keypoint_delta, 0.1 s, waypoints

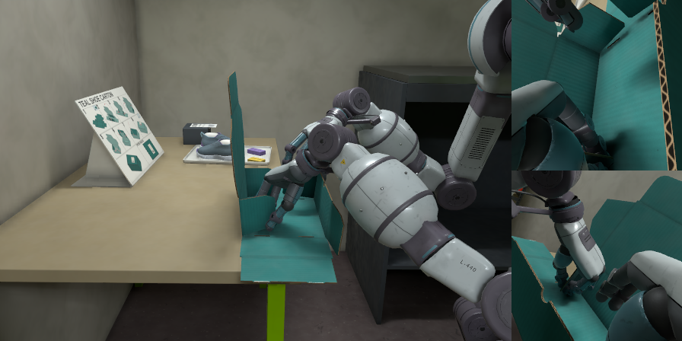R 146 336 1103, -27 94 -22, -73 -35 -59, 105, tips 21 -5 154, 30 121 155, 6 120 154. L 32 411 941, -38 90 -23, 56 3 -83, 0, tips 22 -46 153, 31 -62 152, 7 -66 154. Base. Camera 1217, 0 29 96, 100 -1 0

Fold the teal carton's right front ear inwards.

R514495536489498492514498487t500499500i500490500m500491501 L500519501503500498503501498t504464484i497518491m500512493 B500500500
